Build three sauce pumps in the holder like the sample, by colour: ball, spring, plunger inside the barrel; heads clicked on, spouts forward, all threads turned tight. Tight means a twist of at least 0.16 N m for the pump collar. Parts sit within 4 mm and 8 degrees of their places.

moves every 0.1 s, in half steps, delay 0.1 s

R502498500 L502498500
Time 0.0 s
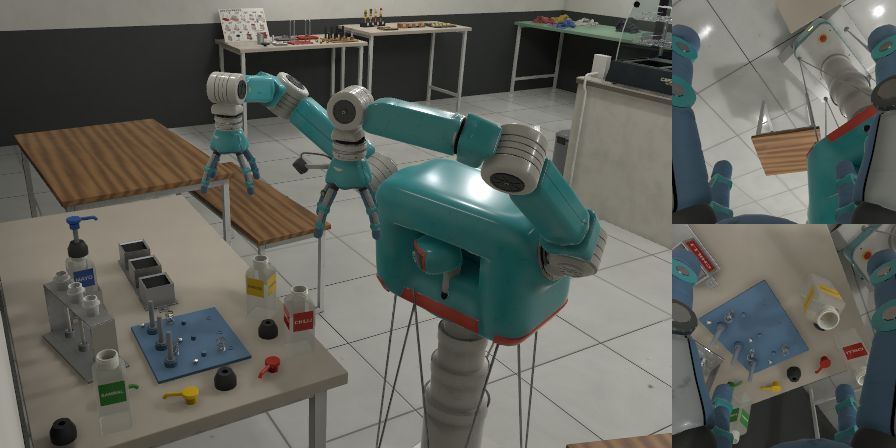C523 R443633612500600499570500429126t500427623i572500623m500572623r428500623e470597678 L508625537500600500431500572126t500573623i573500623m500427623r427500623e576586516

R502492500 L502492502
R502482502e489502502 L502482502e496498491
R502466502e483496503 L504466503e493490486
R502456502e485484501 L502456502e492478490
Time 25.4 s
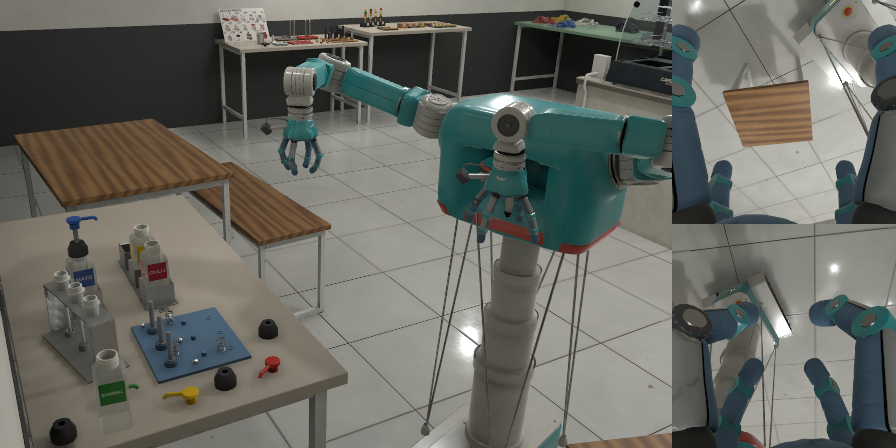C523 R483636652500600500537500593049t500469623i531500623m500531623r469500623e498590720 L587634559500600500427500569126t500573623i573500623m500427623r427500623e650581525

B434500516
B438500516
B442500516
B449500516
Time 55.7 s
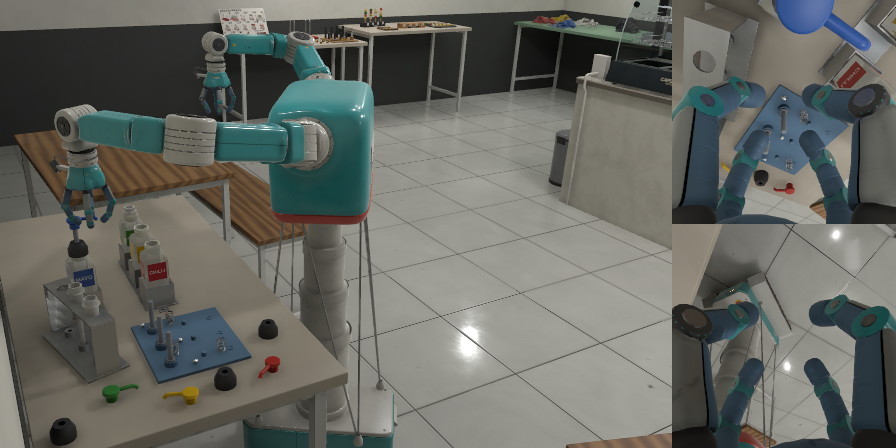C523 R405636798500600500596500529049t500469623i531500623m500531623r469500623e471590828 L369649587500600501471499596038t500526623i526500623m500474623r474500623e433593556

L504538399
L503536401t500501500i501500500m500499500
L504534407e514508489
L504530419498502500500
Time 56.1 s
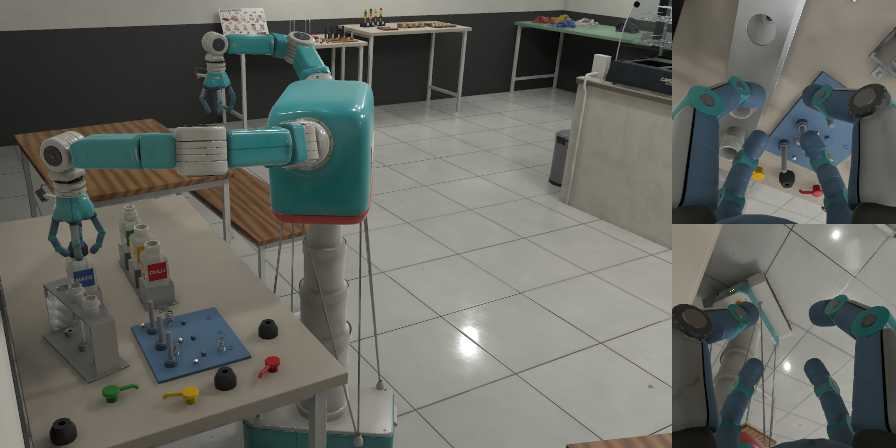C523 R405636798500600500596500529049t500469623i531500623m500531623r469500623e471590828 L369657566500600501470499596038t500526623i526500623m500474623r474500623e440596551

L502522447
L501518472
L502510490
hold
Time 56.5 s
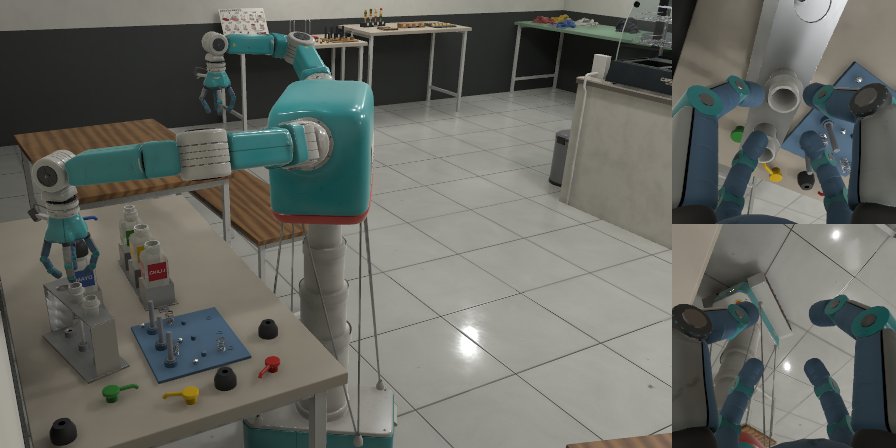C523 R405636798500600500596500529049t500469623i531500623m500531623r469500623e471590828 L369663555500600500471500596039t500526623i527500623m500473623r474500623e441598550

hold
hold
L502504500
L502512500
L502522500
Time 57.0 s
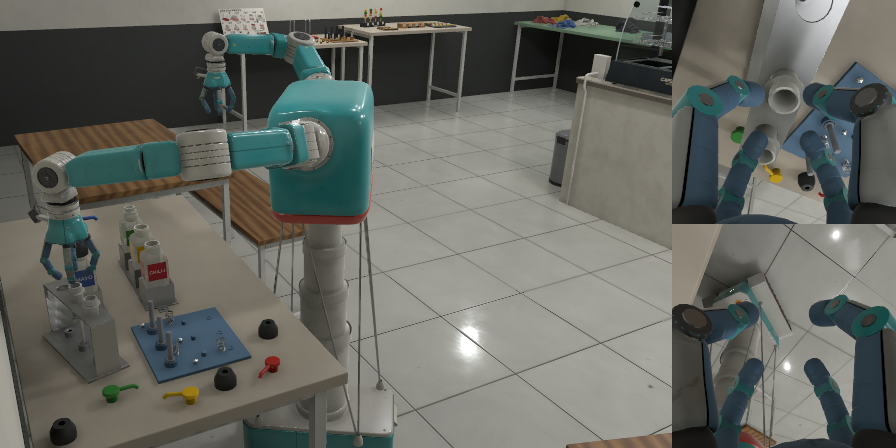C523 R405636798500600500596500529049t500469623i531500623m500531623r469500623e471590828 L369663556500600500471500596040t500526623i527500623m500473623r474500623e441598550

L502528500t500497500i496500500m500504500r504500500
L502526500t500496500i495500500m500505500
L502518500i495500500m500505500r504500500
L500508500t500496500i495500500m500505500r504500500
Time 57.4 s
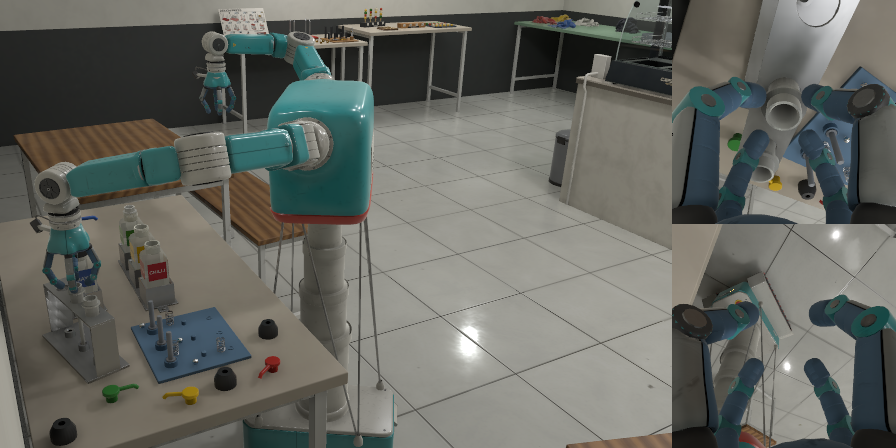C523 R405636798500600500596500529049t500469623i531500623m500531623r469500623e471590828 L369669556500600500471500596035t500524623i524500623m500476623r476500623e440600550

L500500500t500496500i495500500m500505500r504500500
Lt500496500i495500500m500505500r504500500
Lt500496500i495500500m500505500r505500500
Lt500496500i495500500m500505500r505500500
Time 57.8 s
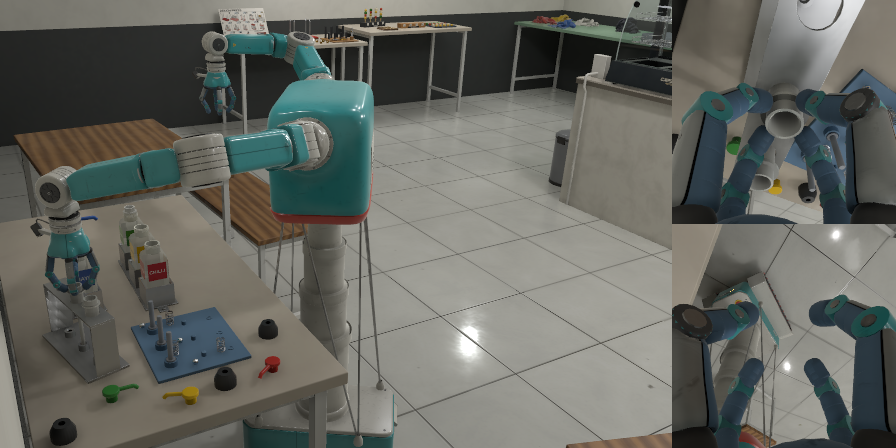C523 R405636798500600500596500529049t500469623i531500623m500531623r469500623e471590828 L369670556500600500471500596025t500520623i519500623m500481623r480500623e440600550

Lt500501500i497500500m500501500r499500500
L502496500t500496498i492500496m500508496r508500496
L502488500t500490495i485500491m500516491r515500492
L502472500t500488494i482500490m500518490r518500491
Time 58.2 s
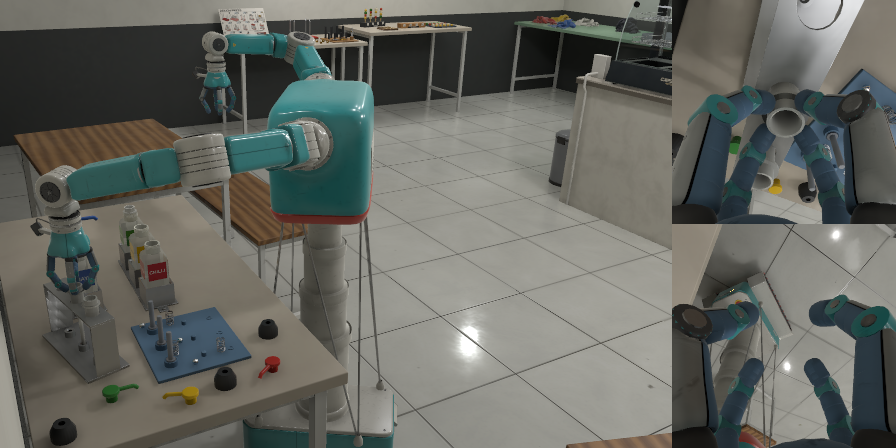C523 R405636798500600500596500529049t500469623i531500623m500531623r469500623e471590828 L369670556500600500471500596023t500519623i517500624m500482624r481500623e440600550

L502446500
L502424500
L502408500i481500490m500519490r519500491
L502400500502498500500t500489495r519500490
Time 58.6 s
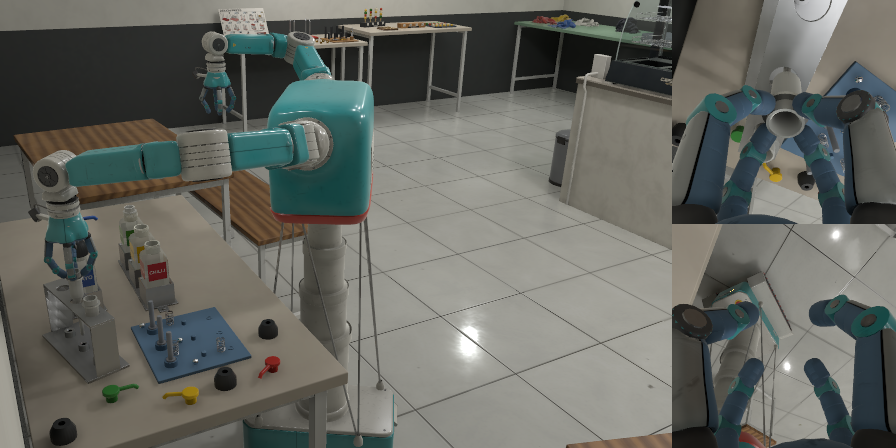C523 R405636798500600500596500529049t500469623i531500623m500531623r469500623e471590828 L369660556500600500471500596020t500517622i517500623m500483623r481500623e441597550

L500398500m500518490
L501406504500500500500i480500489r520500490
L506430524t500488494m500519490r520500489
L508454544r521500489
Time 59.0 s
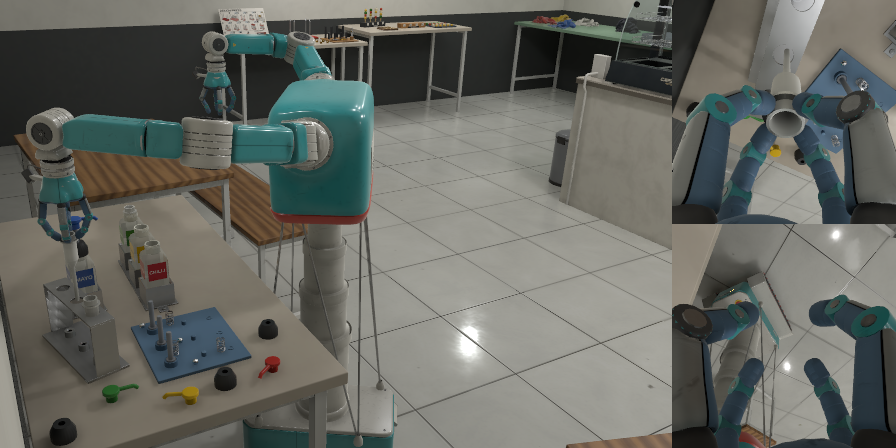C523 R405636798500600500596500529049t500469623i531500623m500531623r469500623e471590828 L369639556500600500471499596020t500517622i517500623m500484623r481500623e442592551

L511474569e499482506
L513484590
L516488603
L516490603
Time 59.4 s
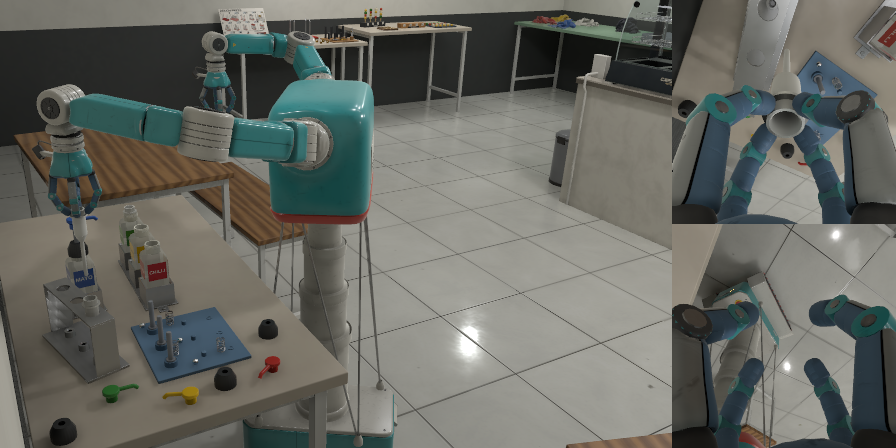C523 R405636798500600500596500529049t500469623i531500623m500531623r469500623e471590828 L372633570500600500471500596020t500517622i518500623m500484623r481500623e442588552

L516490603
L514488603
L516488605
L516488603e468486530
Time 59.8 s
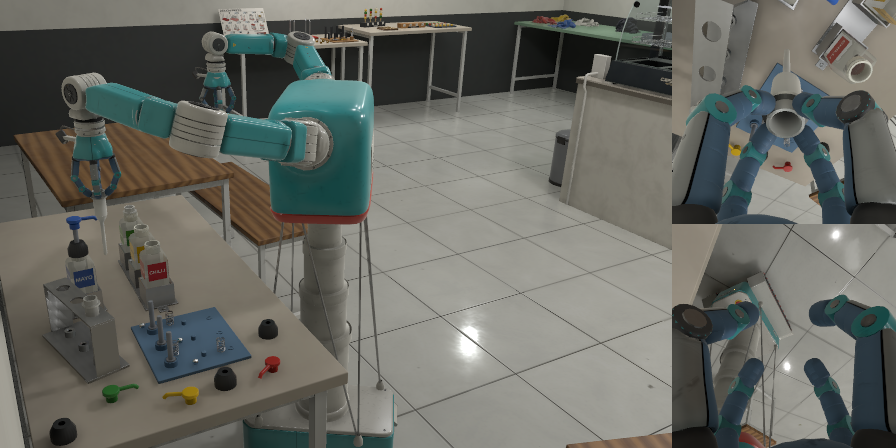C523 R405636798500600500596500529049t500469623i531500623m500531623r469500623e471590828 L375631593500600500471500596020t500517622i517500623m500484623r481500623e437587555

L516488603e464484536
L516488605e459486541
L514490603
L515490599502500500500
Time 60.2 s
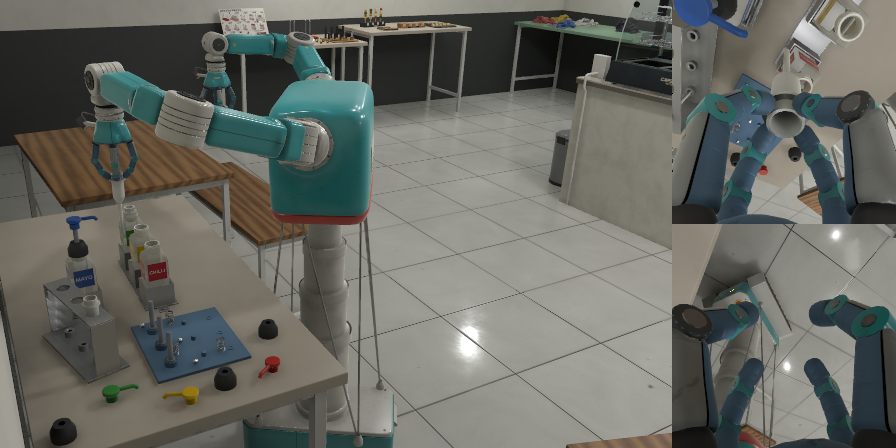C523 R405636798500600500596500529049t500469623i531500623m500531623r469500623e471590828 L379629615500600500471500596020t500517622i517500623m500484623r481500623e429584563

L514492584
L511496567
L508506542
L504514519
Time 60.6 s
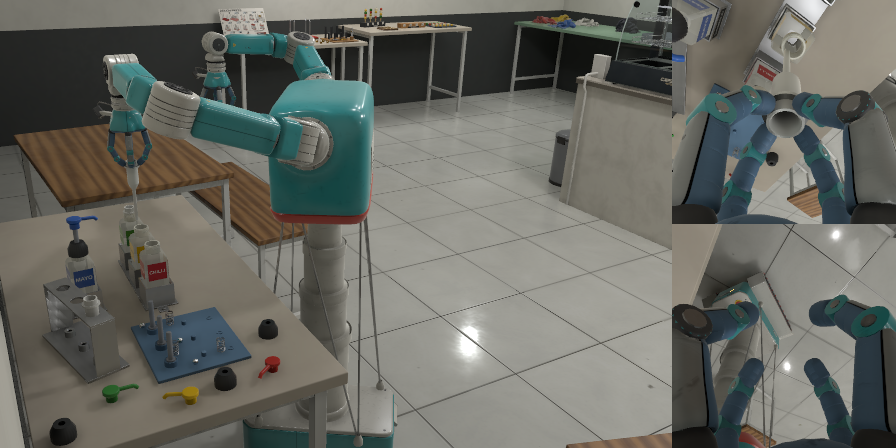C523 R405636798500600500596500529049t500469623i531500623m500531623r469500623e471590828 L382628634500600500471500596020t500517622i517500623m500484623r481500623e421582573

hold
hold
hold
L503510496496500499500
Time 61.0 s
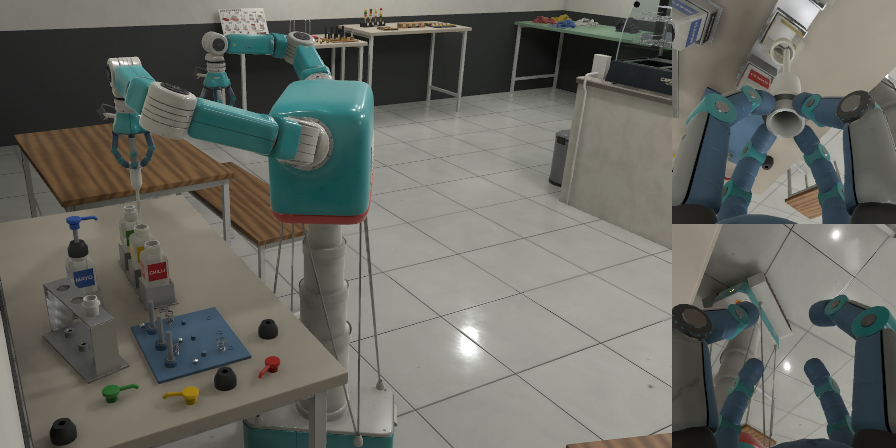C523 R405636798500600500596500529049t500469623i531500623m500531623r469500623e471590828 L382630636500600501471500596020t500517622i517500623m500484623r481500623e420583574

L503526494492500498500
L503544496
L500558498
L500574498e493526496
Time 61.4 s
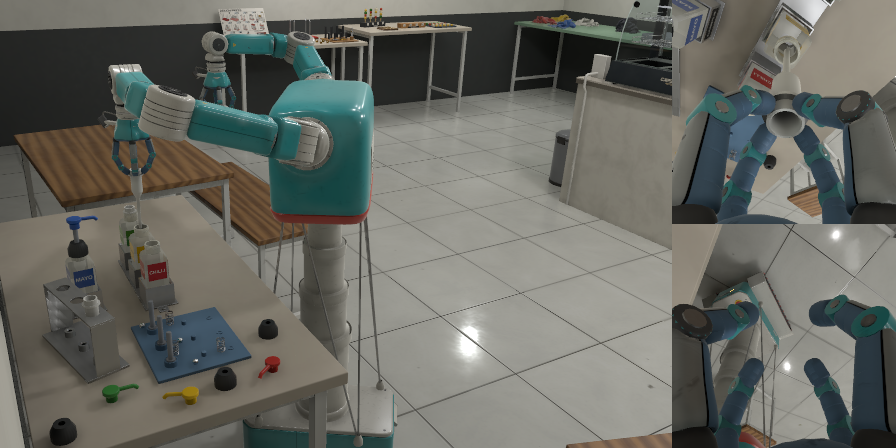C523 R405636798500600500596500529049t500469623i531500623m500531623r469500623e471590828 L382636635501600497471503596020t500517622i517500623m500484623r481500623e419585574

L502584500
L502570500
L502552500
L502540498
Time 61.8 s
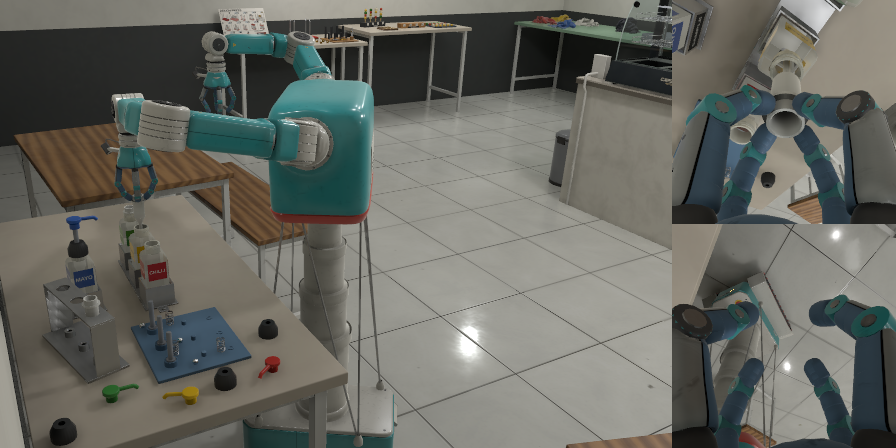C523 R405636798500600500596500529049t500469623i531500623m500531623r469500623e471590828 L382652635501600497471503596020t500517622i517500623m500484623r481500623e417591574

L502538498
L502544500
L502548500
L502540500
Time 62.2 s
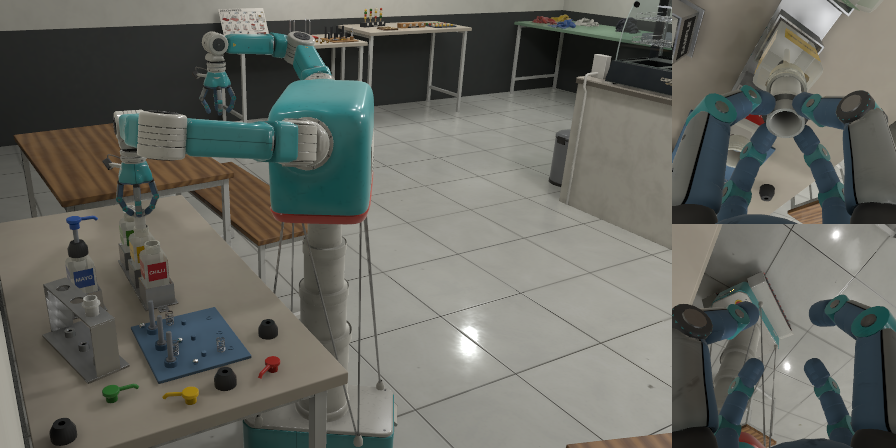C523 R405636798500600500596500529049t500469623i531500623m500531623r469500623e471590828 L382662635501600497471503596020t500517622i517500623m500484623r481500623e416596573

L500524500500500502500
L500510498
hold
Li479501488m500518491r521501489
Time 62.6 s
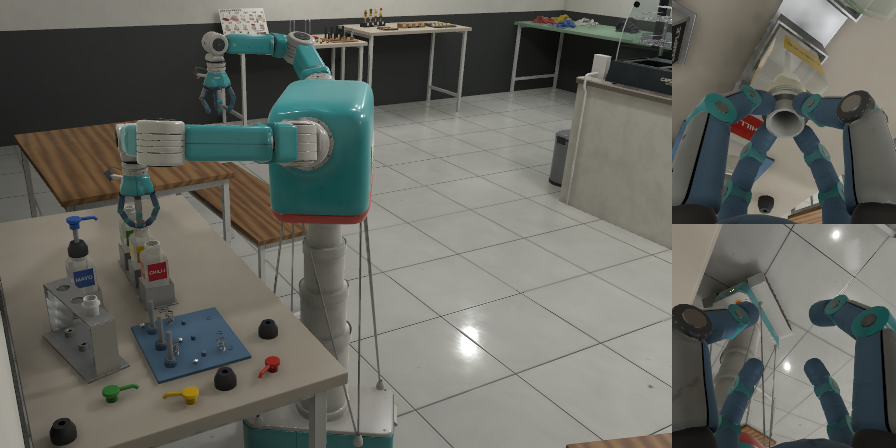C523 R405636798500600500596500529049t500469623i531500623m500531623r469500623e471590828 L382668635500600497471503596020t500517622i518500623m500484623r481500623e415599574

hold
Lt500491495i484501491m500514493r516501492
Lt500497499i494500498m500505498r506500498
L502500500500502500500t500501500i501500500m500499500r499500500
Lt500502500i502500500m500498500r498500500
L502498498500498500500t500503500i504500500m500497500r496500500
L502488498t500504500i505500500m500496500r495500500
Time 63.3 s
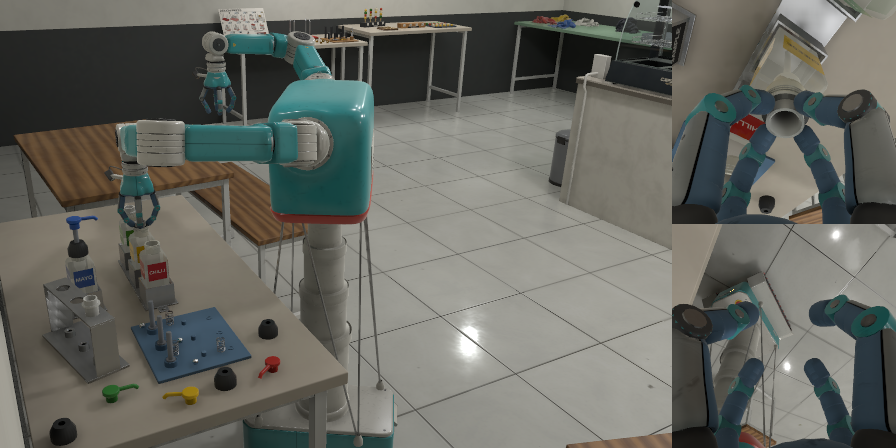C523 R405636798500600500596500529049t500469623i531500623m500531623r469500623e471590828 L382668635500600497472503596023t500519623i518500624m500482623r480500623e415599574

L501472496r495500500
L500452488i504500500m500496500r497500500
L501440472t500502500m500496500
L503444444
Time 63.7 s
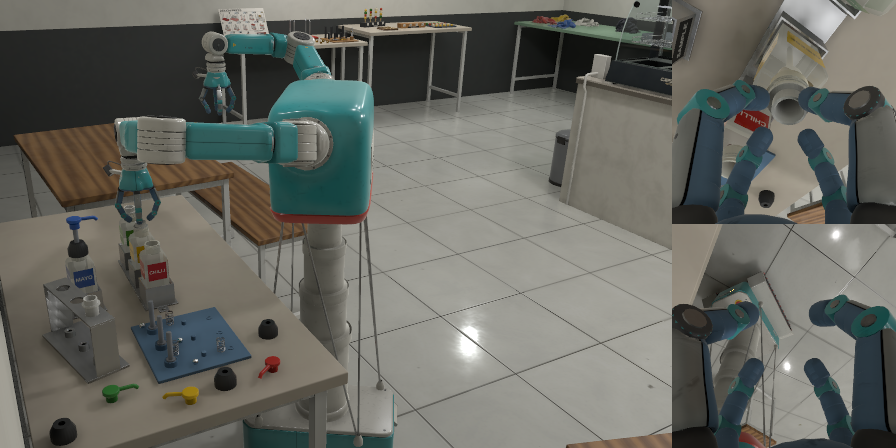C523 R405636798500600500596500529049t500469623i531500623m500531623r469500623e471590828 L382663634500600497470503595031t500523623i523500623m500478623r476500623e416597573

L502454417e553472447
L504466399
L502474396t500501501i501500500m500499500
L503484393502500500500
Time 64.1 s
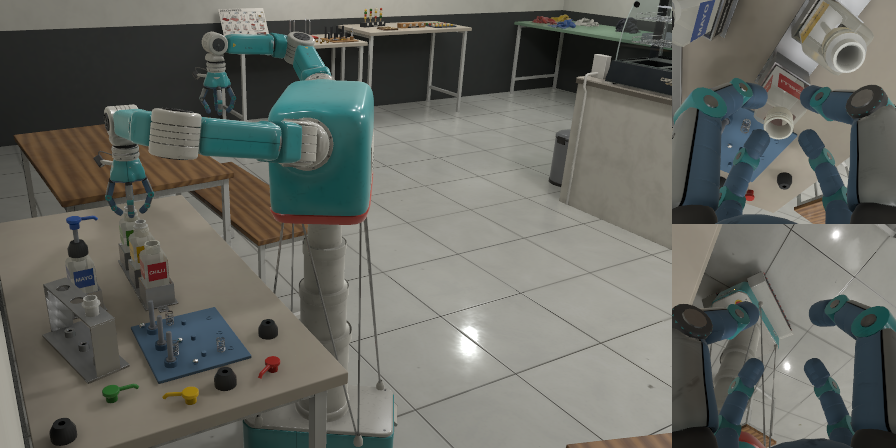C523 R405636798500600500596500529049t500469623i531500623m500531623r469500623e471590828 L382654618500600497470503596035t500524623i524500623m500476623r475500623e426592562

L503496391
L503506391
L501512392t500501500i501500500m500499500r499500500
L500512394
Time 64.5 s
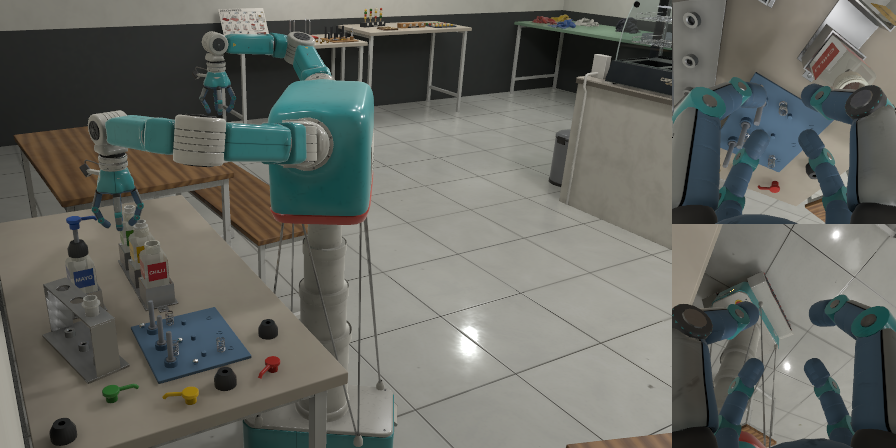C523 R405636798500600500596500529049t500469623i531500623m500531623r469500623e471590828 L382653595500600499470501596037t500525624i525500624m500475623r475500623e440592552

L502512394500500500500
L502514394
L503514393m500499500r499500500
L503512393500500500500
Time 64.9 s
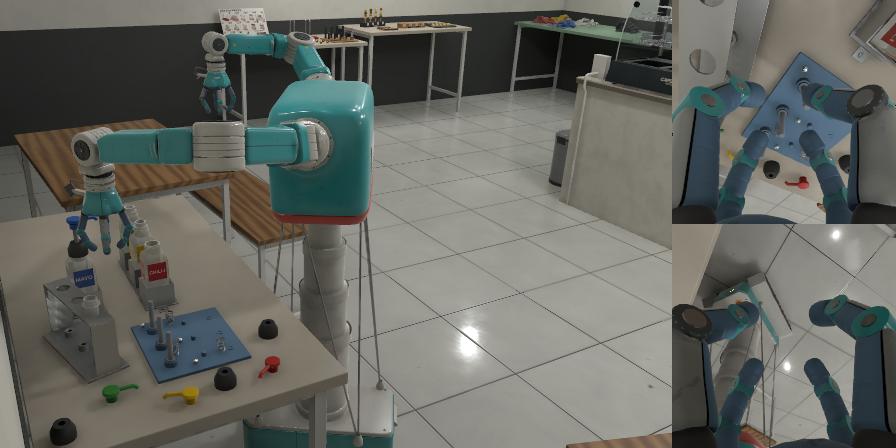C523 R405636798500600500596500529049t500469623i531500623m500531623r469500623e471590828 L382656571500600499470501596038t500526623i526500624m500474623r474500623e449593547

L502512396e515498495
L502512407502500500500
L501510423
L504514450
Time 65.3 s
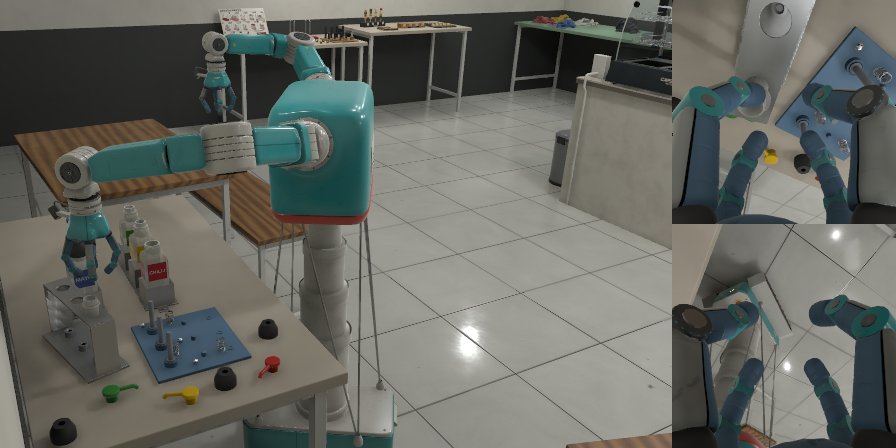C523 R405636798500600500596500529049t500469623i531500623m500531623r469500623e471590828 L381659549500600500470500596039t500526623i526500624m500473623r474500623e453593545

L502516478
L502510492
hold
hold
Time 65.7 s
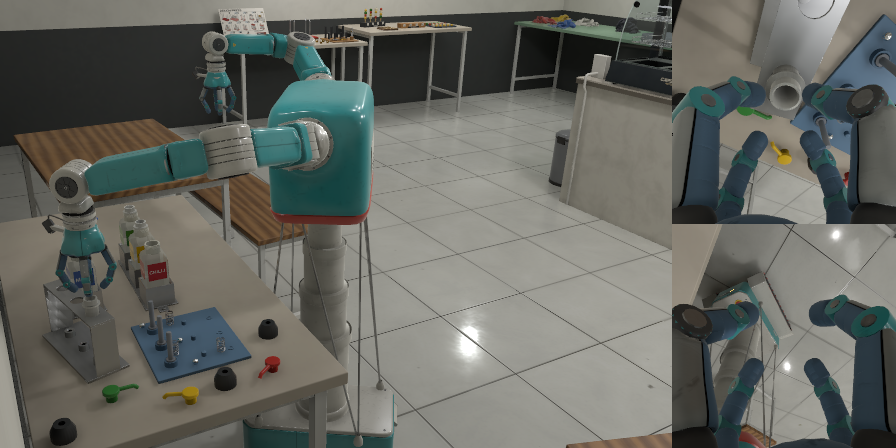C523 R405636798500600500596500529049t500469623i531500623m500531623r469500623e471590828 L381663542500600500470500595039t500526623i526500624m500473623r474500623e453595545

hold
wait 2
L500496502
hold
hold
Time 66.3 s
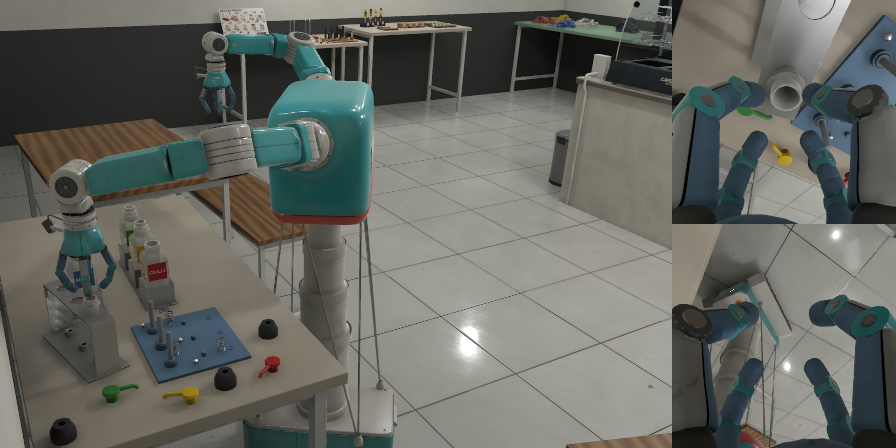C523 R405636798500600500596500529049t500469623i531500623m500531623r469500623e471590828 L381662542500600500470500596039t500526623i526500624m500473623r474500623e453595545

hold
L502506502
L502514502
L500524502500500498500
L500530500t500495500i495500500m500504500r504500500
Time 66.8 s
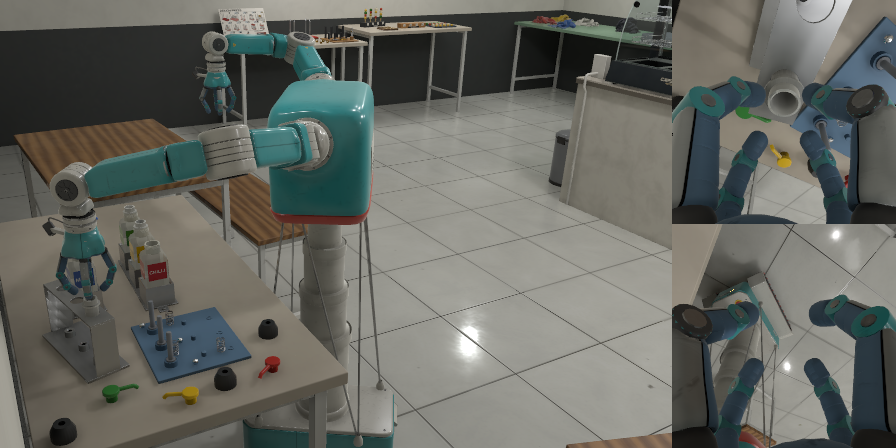C523 R405636798500600500596500529049t500469623i531500623m500531623r469500623e471590828 L381665543500600500470500596039t500526623i526500624m500473623r474500623e453595545

L502528500t500494500i494500500m500505500r505500500
L502518500t500494500i494500500r505500500
L502508500t500494500i494500500m500505500r505500500
Lt500494500i494500500m500505500r505500500
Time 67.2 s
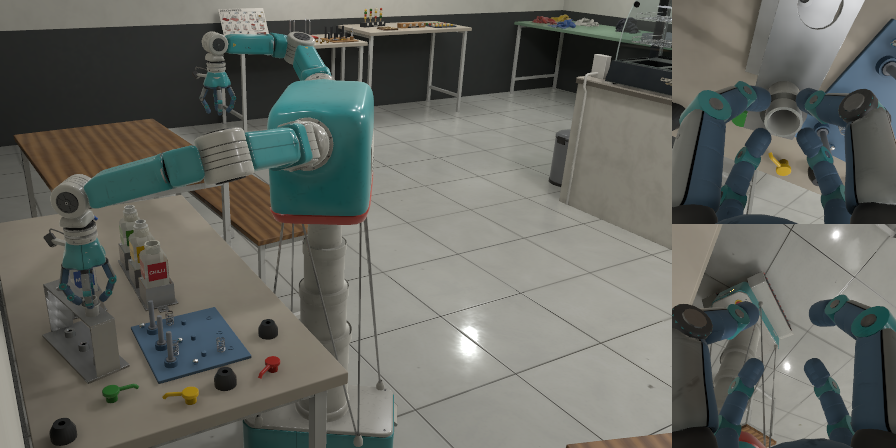C523 R405636798500600500596500529049t500469623i531500623m500531623r469500623e471590828 L381670543501600500470500595029t500520623i521500624m500478623r478500623e451597545

Lt500494500i494500500m500505500r505500500
Li493500500m500505500r506500500
Lt500499499i493500499m500500499r501500499
Lt500495497i493500497m500506497r507500497
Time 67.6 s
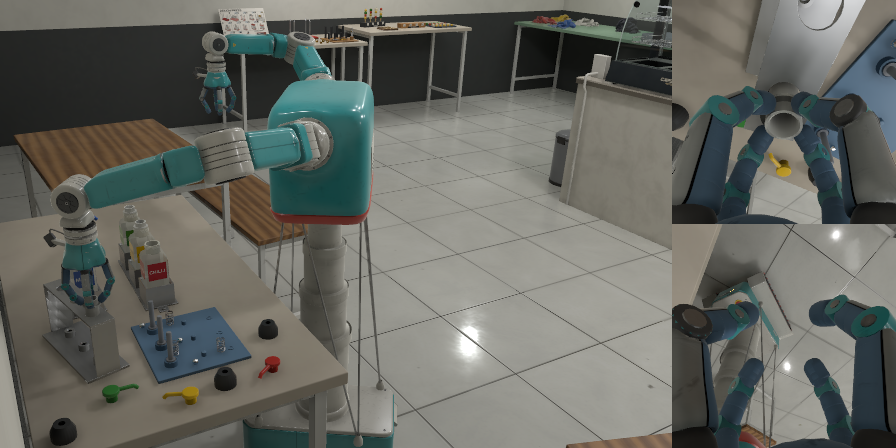C523 R405636798500600500596500529049t500469623i531500623m500531623r469500623e471590828 L381670543500600500470500595023t500516624i517500625m500480624r480500625e451597545

Lt500489494i486500492m500514493r515500492
L502490498t500485492i480500488m500520490r523500488
L502474500t500485492i479500487m500521490r524500487
L502446500m500520490
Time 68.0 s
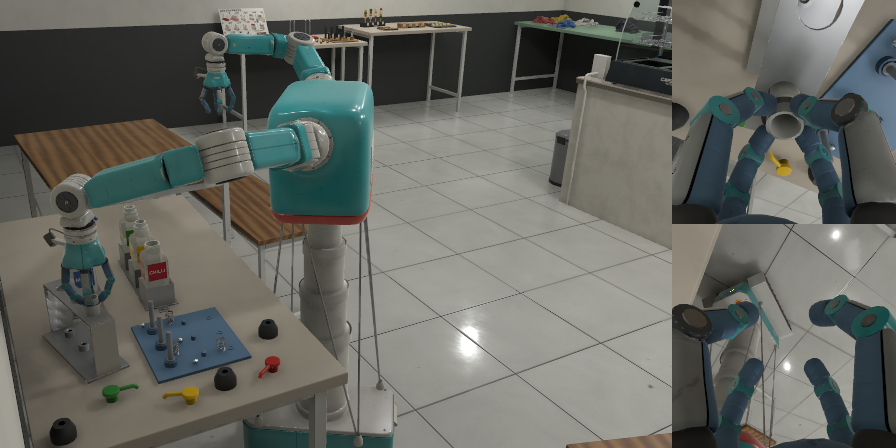C523 R405636798500600500596500529049t500469623i531500623m500531623r469500623e471590828 L381669543500600500470500596020t500515623i516500624m500482623r480500624e451597545

L502424500
L502406500r523500488
L502398500
L502400502
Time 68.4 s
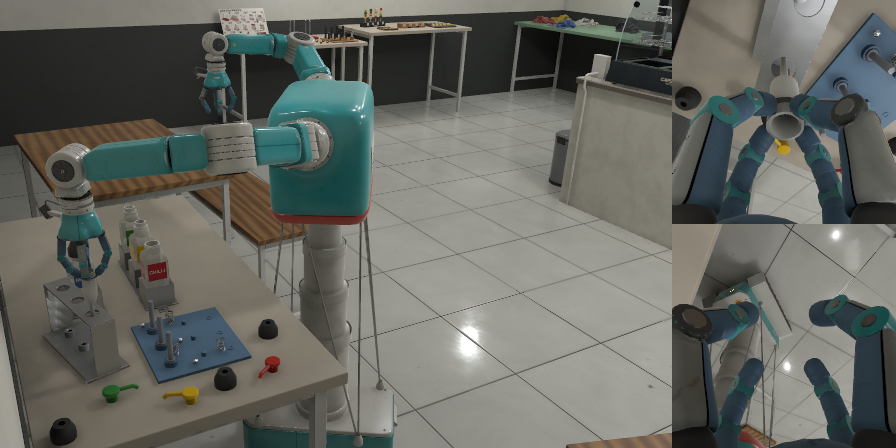C523 R405636798500600500596500529049t500469623i531500623m500531623r469500623e471590828 L381652543500600500470500596020t500515623i516500624m500482623r479500624e453593545

L501406506
L506430524
L510452545
L515472570
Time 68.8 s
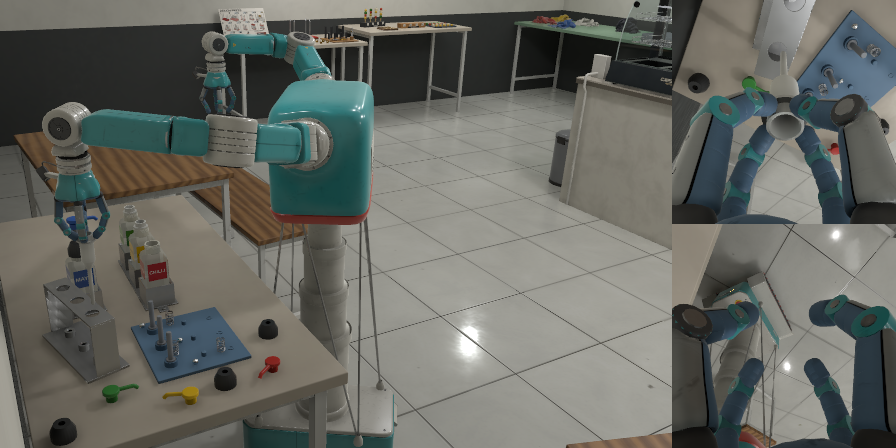C523 R405636798500600500596500529049t500469623i531500623m500531623r469500623e471590828 L382636545500600500471500596019t500515623i516500624m500482623r479500624e454590546

L519484591
L521490600
L521488602e499488504
L520488604e493486507
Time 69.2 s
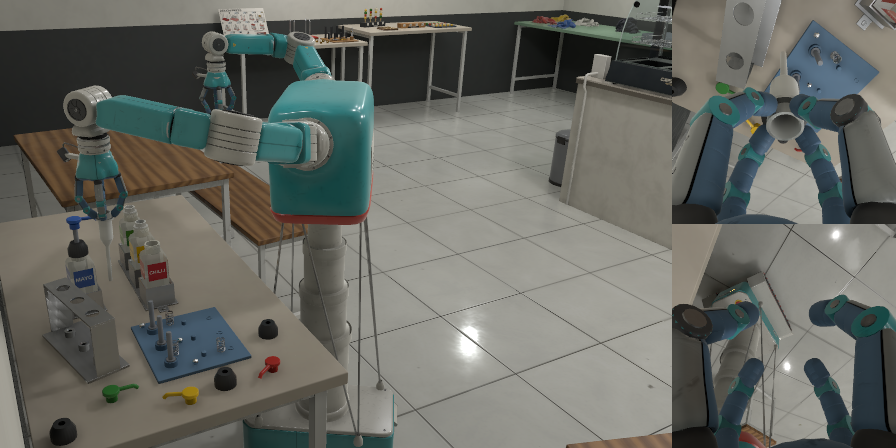C523 R405636798500600500596500529049t500469623i531500623m500531623r469500623e471590828 L386632566500600499471501596019t500515623i516500624m500482623r479500624e455588546

L520488604
L523488602
L521488602502502500500
L521488602
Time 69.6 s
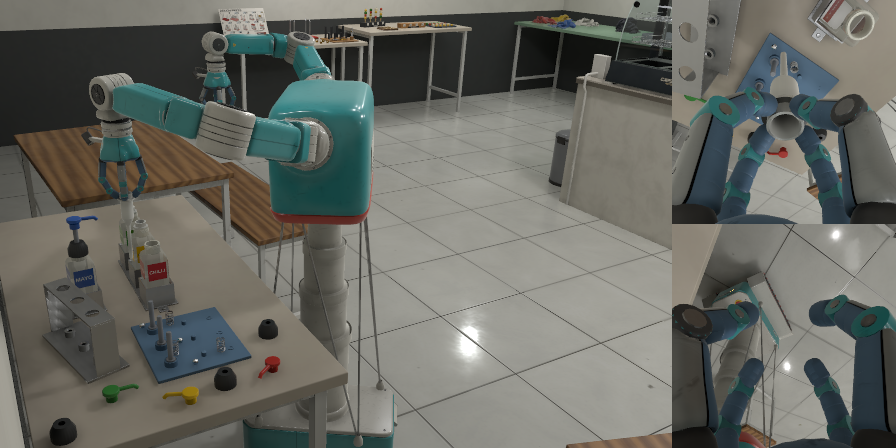C523 R405636798500600500596500529049t500469623i531500623m500531623r469500623e471590828 L391630588500600499471501596019t500515623i516500624m500482623r479500624e452586548

L521488598
L518490585500500500500
L513496568
L508506540e481492515
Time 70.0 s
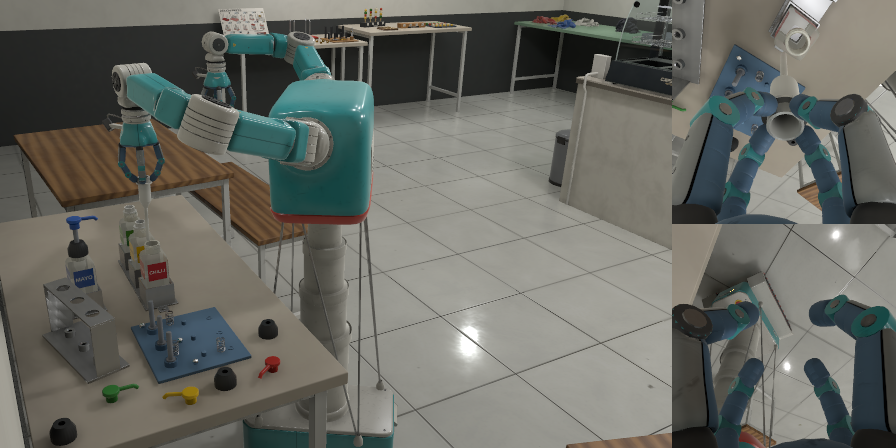C523 R405636798500600500596500529049t500469623i531500623m500531623r469500623e471590828 L395628608500600499471501596019t500515623i516500624m500482623r479500624e443584553

L507514518
L503510505
L502502500
hold
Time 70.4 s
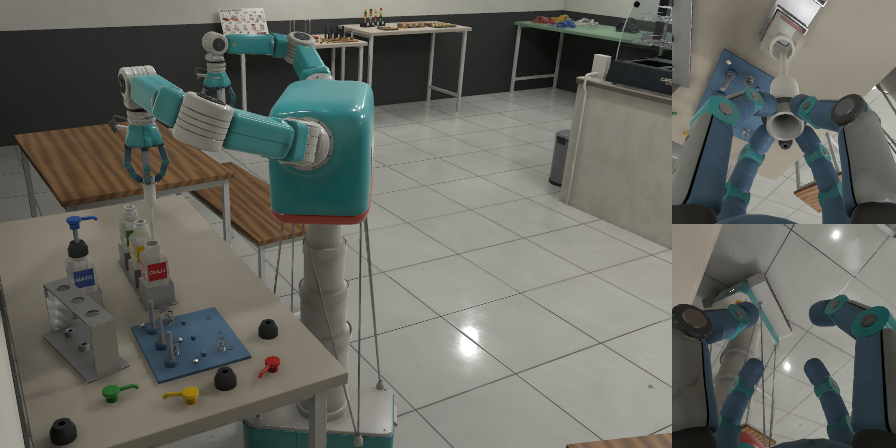C523 R405636798500600500596500529049t500469623i531500623m500531623r469500623e471590828 L396631612500600500471500596019t500515623i516500624m500482623r479500624e440583555

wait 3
L502498498
hold
L502498498
hold
hold
L496508501
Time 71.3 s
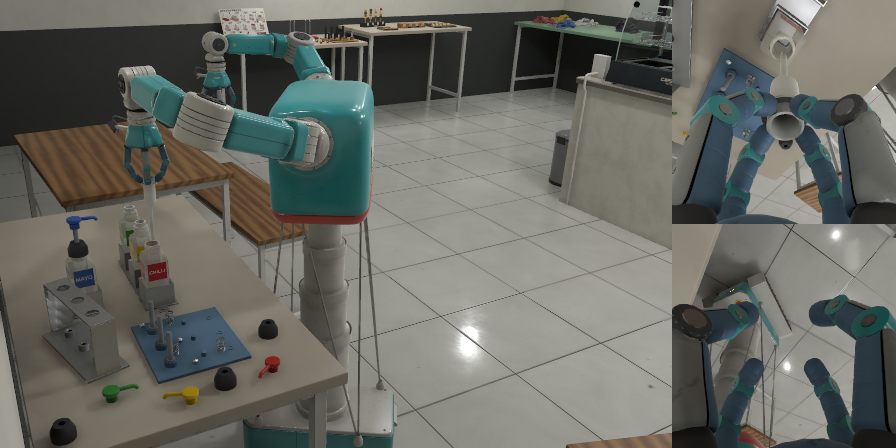C523 R405636798500600500596500529049t500469623i531500623m500531623r469500623e471590828 L396631611500600500471500596019t500515623i516500624m500482623r479500624e441583555

L492522500
L494542501
L498560500
L500576500
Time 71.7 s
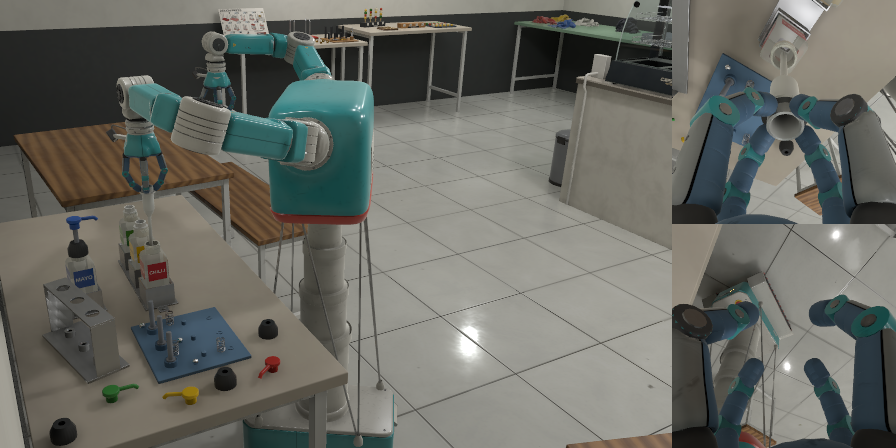C523 R405636798500600500596500529049t500469623i531500623m500531623r469500623e471590828 L395638612500600500471500596019t500515623i516500624m500482623r479500624e439585555

L502582500
L502570498
L502550498
L502538500
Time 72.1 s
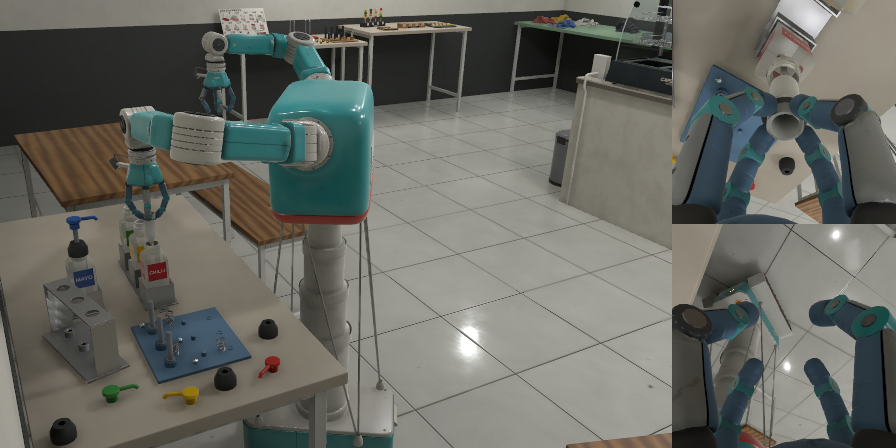C523 R405636798500600500596500529049t500469623i531500623m500531623r469500623e471590828 L394654612500600500471500596019t500515623i516500624m500482623r479500624e438591554

L502538500
L500544500e491512502
L500548500500500502500
L500538498
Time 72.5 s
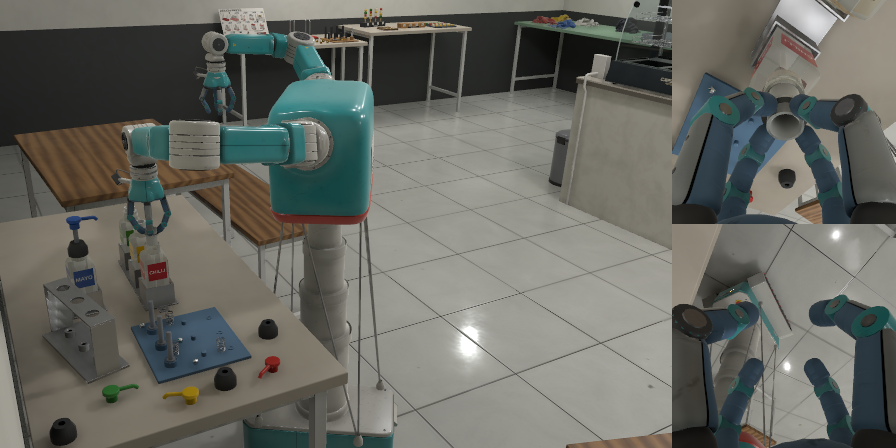C523 R405636798500600500596500529049t500469623i531500623m500531623r469500623e471590828 L394664612500600500471500596019t500515623i516500624m500482623r479500624e436594554

L502524498
L502510500
hold
hold
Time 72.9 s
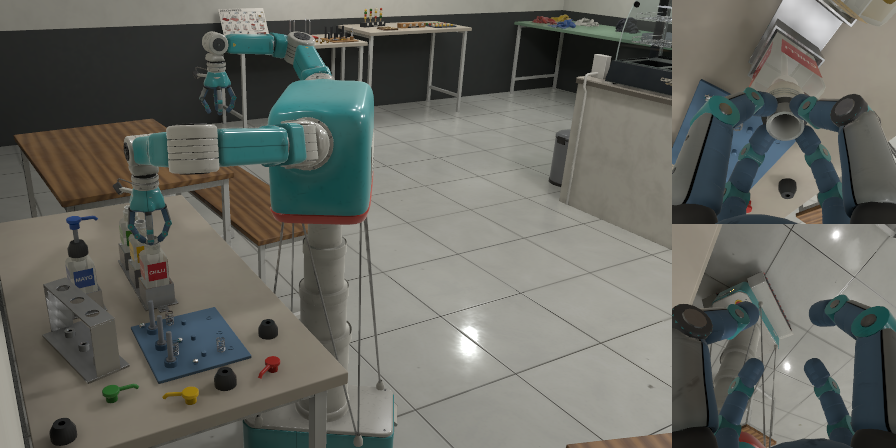C523 R405636798500600500596500529049t500469623i531500623m500531623r469500623e471590828 L394668612500600500471500596019t500515623i516500624m500482623r479500624e435596554

hold
L502502498500502500500t500487493i482500489m500518491r521500489
Lt500496497i492500495m500509496r512500494
Lt500506500i504500499m500498500r501500498
L500500500500498500500t500509500i508500500m500494501r497500499
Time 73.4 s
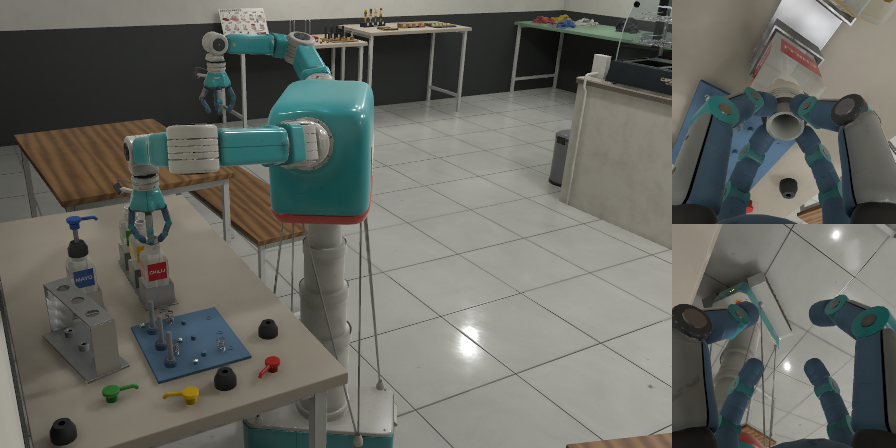C523 R405636798500600500596500529049t500469623i531500623m500531623r469500623e471590828 L394668612500600500472500596020t500515623i516500624m500482623r479500624e435596554

L500488500t500509500i509500500m500493501r496500499
L500474498t500505500i506500500
L502458490i503500500m500497500r498500500
L503454476i500500501m500501500
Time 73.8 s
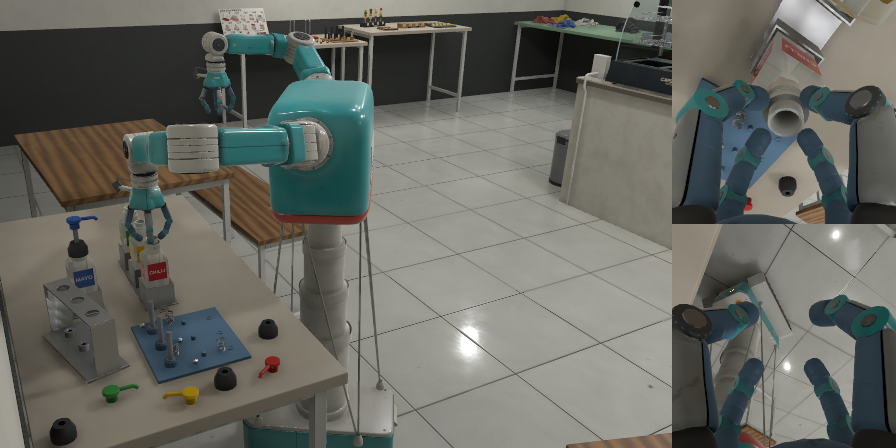C523 R405636798500600500596500529049t500469623i531500623m500531623r469500623e471590828 L394666611500600500471500596035t500524623i523500623m500476623r476500623e435596554

L501474451t500496499i494500499m500507498r506500499
L500504429t500497500i497500500m500504500r502500500
L501540421t500498499i496500498m500504498r503500499
L501564423t500494498i491500496m500508497r508500497
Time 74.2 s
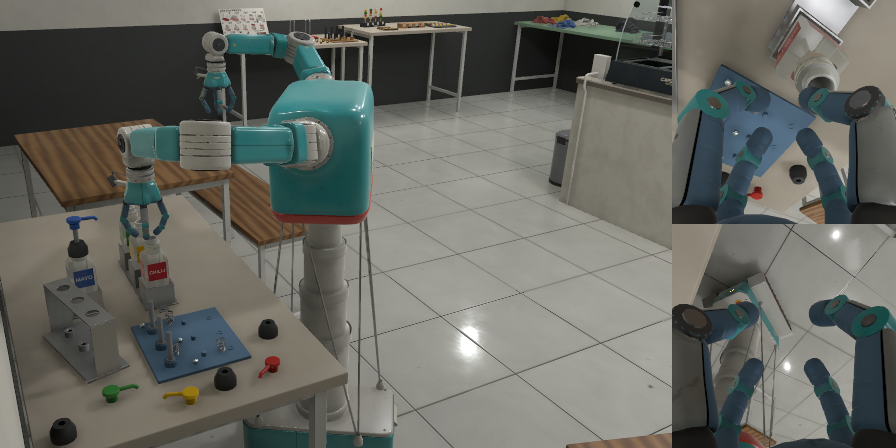C523 R405636798500600500596500529049t500469623i531500623m500531623r469500623e471590828 L394662602500600500471500596029t500522622i521500623m500479622r479500622e443593550

L500576427t500500501i499500500m500501500r501500500
L500578427t500497500i495500499m500505499r505500499
L501572433t500501501i502500502m500498502r498500502
L501566441t500498500i498500500m500502500r502500500
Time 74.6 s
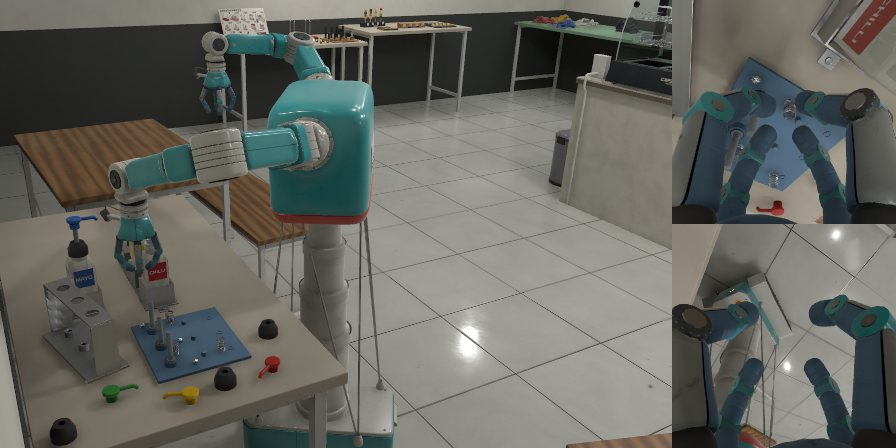C523 R405636798500600500596500529049t500469623i531500623m500531623r469500623e471590828 L394677586500600500471500596023t500520623i517500621m500483622r482500621e449597546

L501548464t500493497i491500496m500509496r509500496e498508500
L501532484t500499500i499500500m500501500r502500500
L498512498t500495498i493500497m500507497r507500497
L502502498t500503502i507500503m500493503r495500503
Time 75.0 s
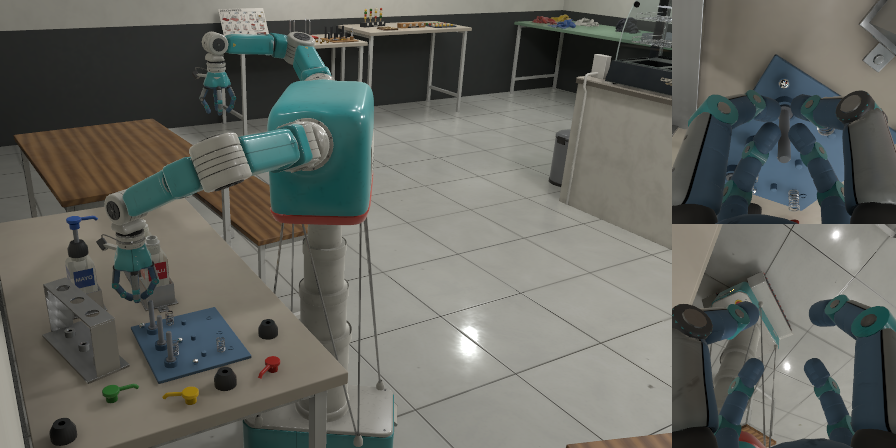C523 R405636798500600500596500529049t500469623i531500623m500531623r469500623e471590828 L393689577500600500471500596013t500515621i512500620m500488620r487500620e449600545

L502498500
L502498500r494500503
hold
hold
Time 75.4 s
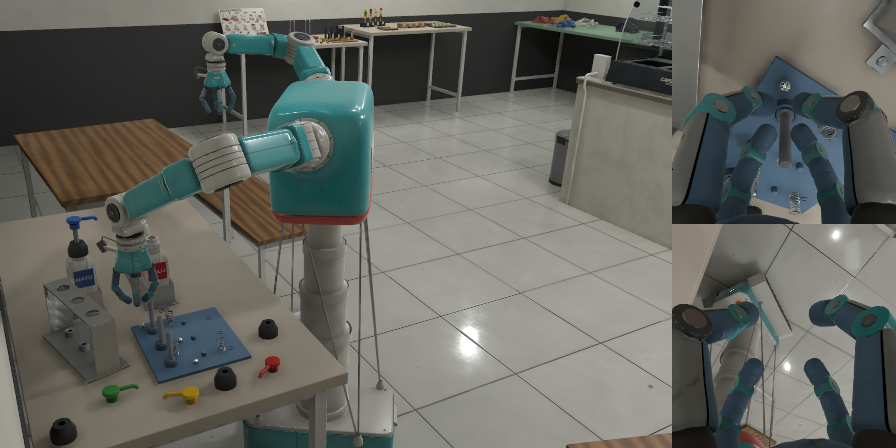C523 R405636798500600500596500529049t500469623i531500623m500531623r469500623e471590828 L393689577500600500471500596021t500518623i517500622m500483622r483500623e449600545

L502506498
L504520499
L506538499498500500500
L509550498
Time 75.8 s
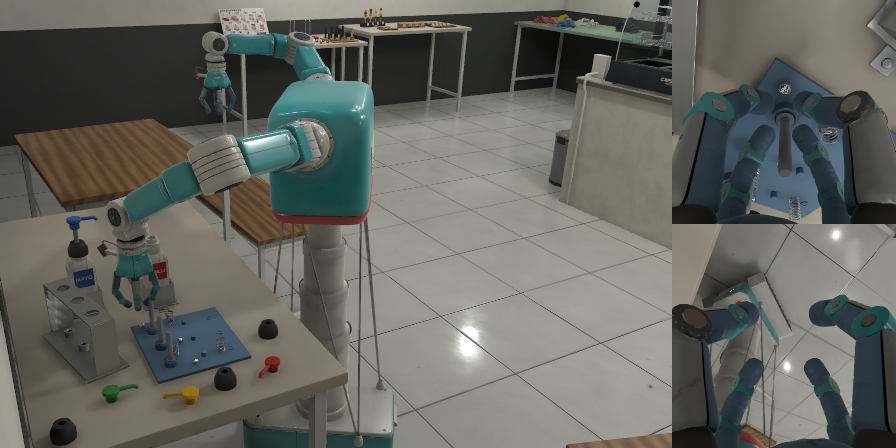C523 R405636798500600500596500529049t500469623i531500623m500531623r469500623e471590828 L394693577500600500471500596023t500518623i518500623m500482623r482500623e448601546

L509550498
L504544499
L502534500
L502526500
